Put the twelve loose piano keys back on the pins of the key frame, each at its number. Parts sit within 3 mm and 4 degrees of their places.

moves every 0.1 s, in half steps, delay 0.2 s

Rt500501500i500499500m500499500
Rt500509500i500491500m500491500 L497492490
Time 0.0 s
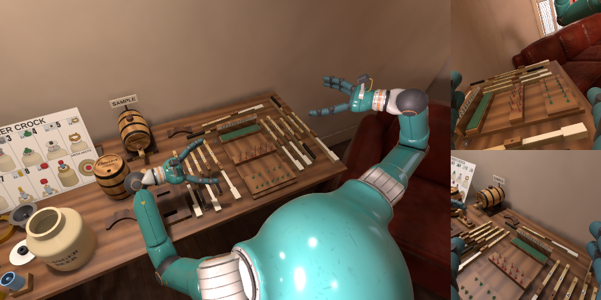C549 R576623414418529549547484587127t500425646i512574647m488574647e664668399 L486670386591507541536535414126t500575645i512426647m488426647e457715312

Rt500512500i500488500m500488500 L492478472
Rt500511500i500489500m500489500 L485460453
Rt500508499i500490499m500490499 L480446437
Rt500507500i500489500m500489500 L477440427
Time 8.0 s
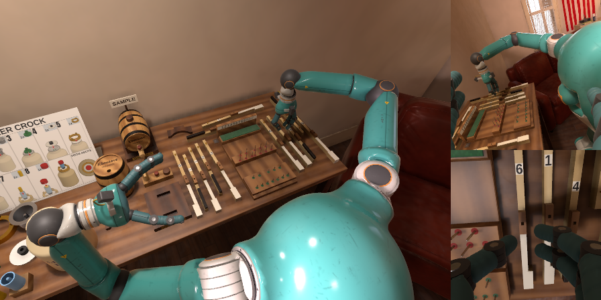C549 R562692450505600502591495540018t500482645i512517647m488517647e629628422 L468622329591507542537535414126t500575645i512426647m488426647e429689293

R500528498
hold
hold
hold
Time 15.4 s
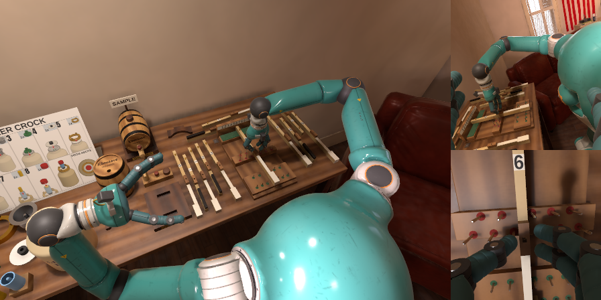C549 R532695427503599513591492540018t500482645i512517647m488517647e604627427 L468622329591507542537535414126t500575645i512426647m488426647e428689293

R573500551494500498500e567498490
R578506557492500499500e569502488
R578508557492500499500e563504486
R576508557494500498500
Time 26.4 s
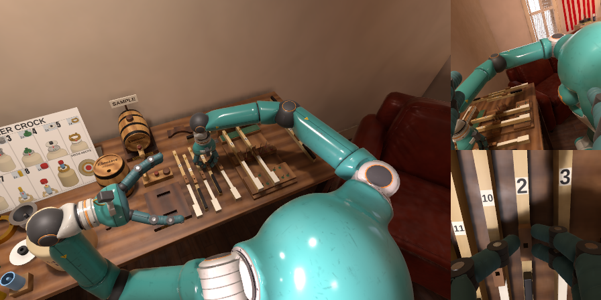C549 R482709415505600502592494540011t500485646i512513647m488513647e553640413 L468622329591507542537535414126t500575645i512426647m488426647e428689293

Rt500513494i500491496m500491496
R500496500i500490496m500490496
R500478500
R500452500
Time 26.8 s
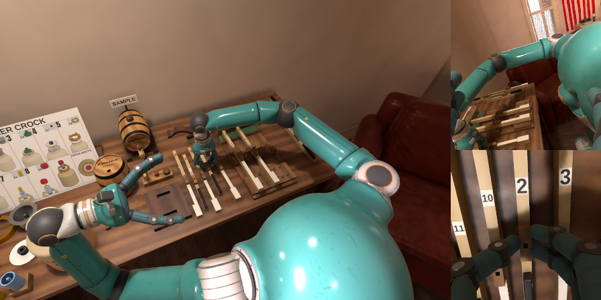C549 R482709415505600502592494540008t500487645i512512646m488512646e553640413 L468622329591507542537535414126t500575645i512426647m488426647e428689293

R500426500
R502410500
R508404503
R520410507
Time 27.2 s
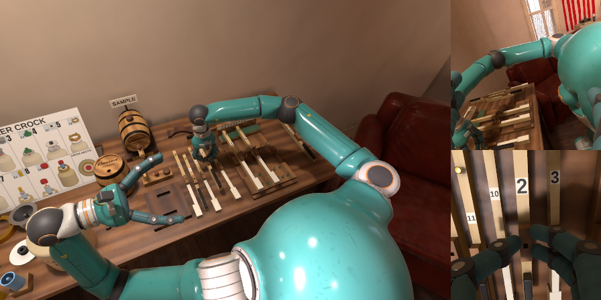C549 R482697415505600502592495540008t500487645i512512646m488512646e554635412 L468622329591507542537535414126t500575645i512426647m488426647e428689293

R553442519
R584474529
R603494538e601484546
R605500537e603488540
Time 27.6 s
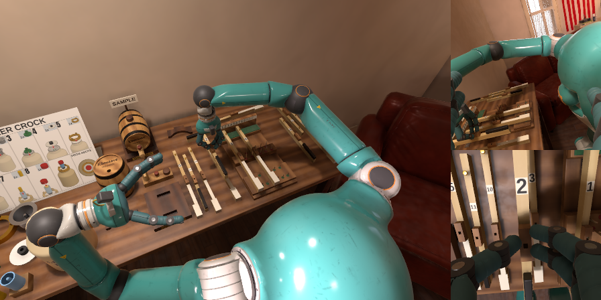C549 R490682418505600502592495540008t500487645i512512646m488512646e559626414 L467622328591507542537535414126t500575645i512426647m488426647e428689293

R596510534e596498532
R586520529498500498500e584508525
R553526519e553510515
R523536509
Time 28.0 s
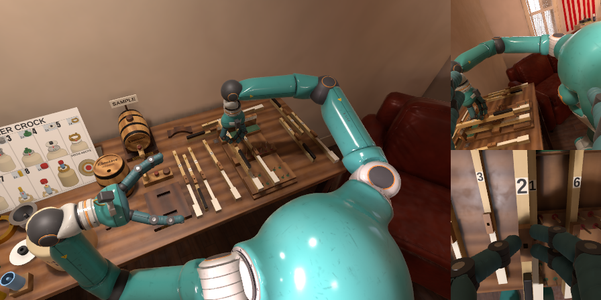C549 R511683425505600502592495540008t500487645i512512646m488512646e581624423 L468622329591507542537535414126t500575645i512426647m488426647e429690293

R504524502
hold
R500500500
hold
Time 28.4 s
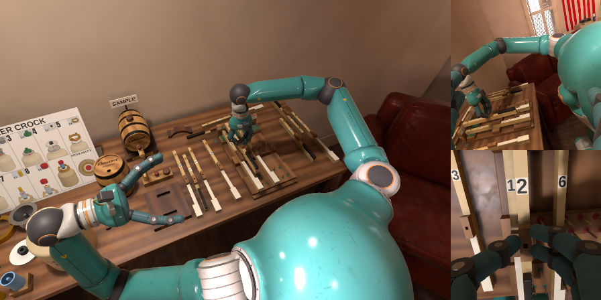C549 R516688427505600502592495540008t500487645i512512646m488512646e588626425 L467622329591507542537535414126t500575645i512426647m488426647e429689293

hold
R500504500502498502500
R502508500
R502508500504500502500
R500508500504500502500
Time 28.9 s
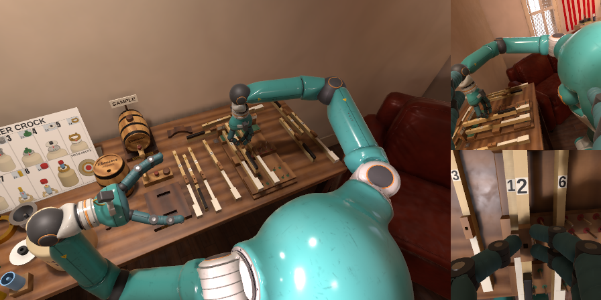C549 R516689427505600502591495540008t500487645i512512646m488512646e588627425 L468622329591507542537535414126t500575645i512426647m488426647e429689293

R500508498506500504500
R502512498506500504500
R502514498504500502500
R502516500
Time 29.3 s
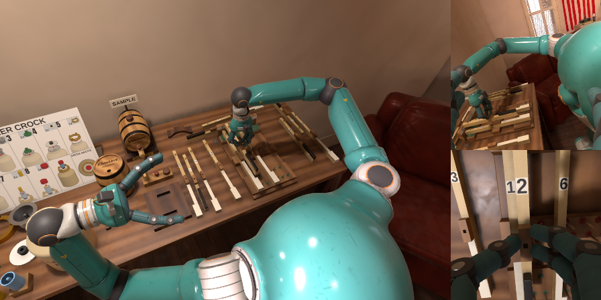C549 R516691427503600506591495540008t500487645i512512646m488512646e589627426 L468622329591507542537535414126t500575645i512426647m488426647e429689293

R500518500502500500500
R500520498
R500520498504500502500
R500514498506500504500
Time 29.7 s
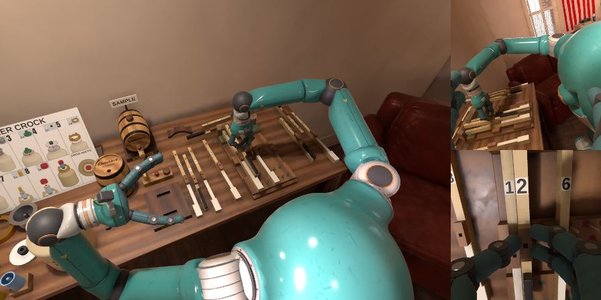C549 R517693427502600508591495540008t500487645i512512646m488512646e590628426 L468622329591507542537535414126t500575645i512426647m488426647e429689293

R500506498
R500502500
hold
hold
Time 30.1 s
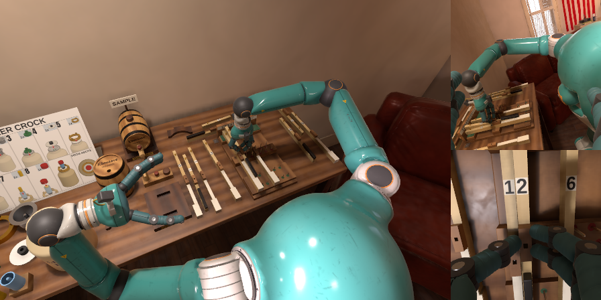C549 R517697427501599511592495540008t500487645i512512646m488512646e590629426 L468622329591507542537535414126t500575645i512426647m488426647e429689293

Rt500509496i500493497m500493497
Rt500503499i500497499m500498499
Rt500499500i500501500m500501500
Rt500498500i500502500m500502500
Rt500497500i500503500m500503500
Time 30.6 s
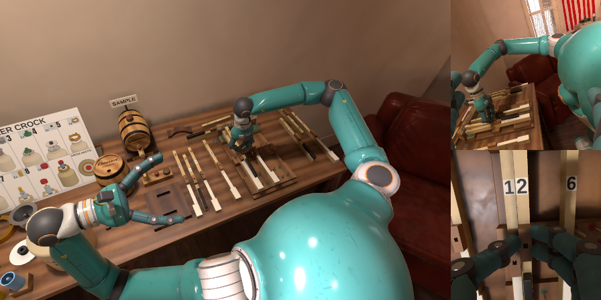C549 R517697427501599511592495540009t500486645i512512646m488512646e590630426 L468622329591507542537535414126t500575645i512426647m488426647e429689293

Rm500502500
Ri500503500m500502500
Rm500502500
R500498500
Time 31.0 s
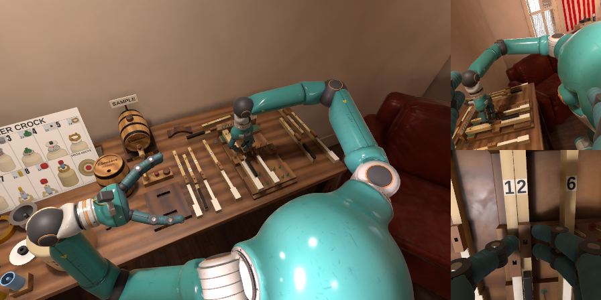C549 R517697427501599511592495540015t500483645i512515646m488515646e590630426 L468622329591507542537535414126t500575645i512426647m488426647e429689293

R496484498
R488470495t500499500
R465474482496498498500
R442486472494498496500
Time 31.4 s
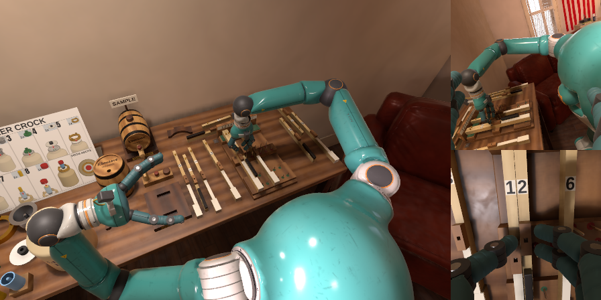C549 R516695426501599511592495540017t500483645i512517646m488517646e590629426 L468622329591507542537535414126t500575645i512426647m488426647e429689293

R425500463492498495500
R423512461492496495500e414510475
R434528466492496497500e426518477
R448538475494498498500e445526481
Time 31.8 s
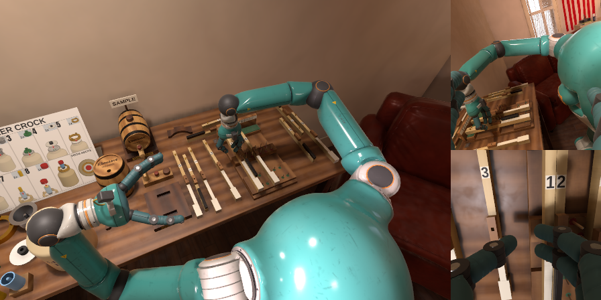C549 R503693420504600506591494542018t500482645i512517646m488517646e578629424 L468622329591507542537535414126t500575645i512426647m488426647e429689293

R471540486e469522490
R490534495
R500520500
hold
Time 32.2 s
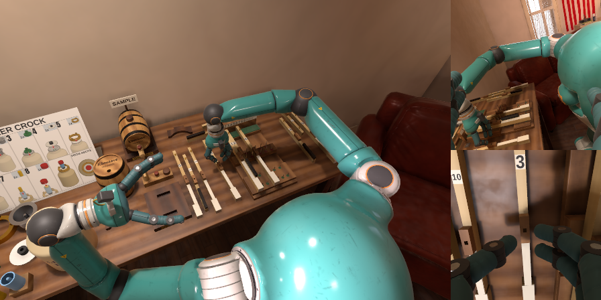C549 R494700415505600502590494543018t500482645i512517646m488517646e566633419 L468622329591507542537535414126t500575645i512426647m488426647e428689293

hold
hold
R500514500
R500528502
R502534502
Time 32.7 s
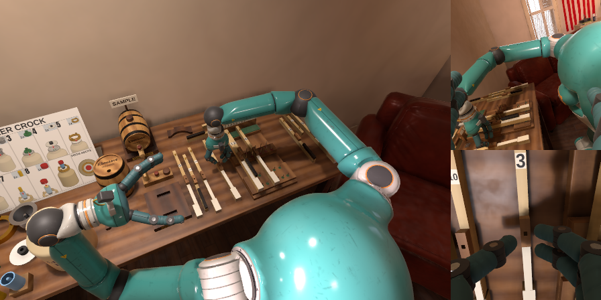C549 R494702415505600502590495543018t500482645i512517646m488517646e566634420 L468622329591507542537535414126t500575645i512426647m488426647e428689293

R500528500
R500518498
hold
hold
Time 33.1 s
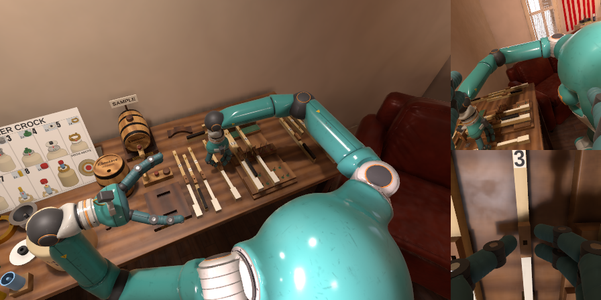C549 R494708415505600502590495543018t500482645i512517646m488517646e565637420 L468622329591507542537535414126t500575645i512426647m488426647e428689293

hold
Rt500504500i500495500m500496500
hold
Rt500504500m500496500
Rt500504500i500495500m500495500
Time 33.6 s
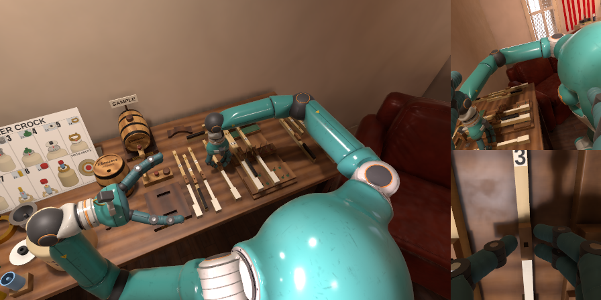C549 R494709415505600502590495543015t500483645i512515647m488515646e565638420 L468622329591507542537535414126t500575645i512426647m488426647e428689293

Rt500499500i500500499m500495500
Rt500503499i500497499m500498499
Rt500508497i500494498m500496498
Rt500513494i500491496m500493496
R500490500t500513494i500491496m500492496
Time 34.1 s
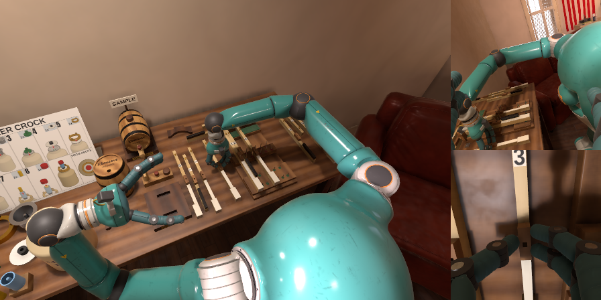C549 R494709415505600502590495543011t500484646i512513646m488512647e565638420 L468622329591507542537535414126t500575645i512426647m488426647e428689293

R500472500i500490496m500490496
R500448500t500512495
R500428500
R504418496
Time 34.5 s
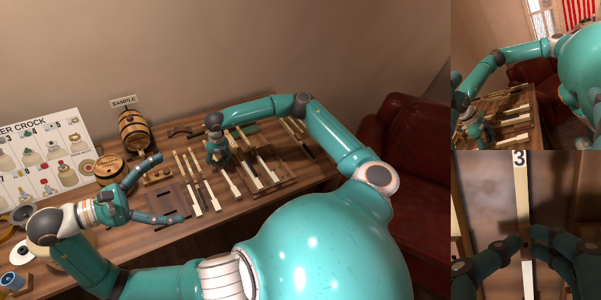C549 R494706415505600502590495543008t500487645i512512646m488512646e565637420 L468622329591507542537535414126t500575645i512426647m488426647e428689293

R513416489
R535436478
R560466466
R579490481
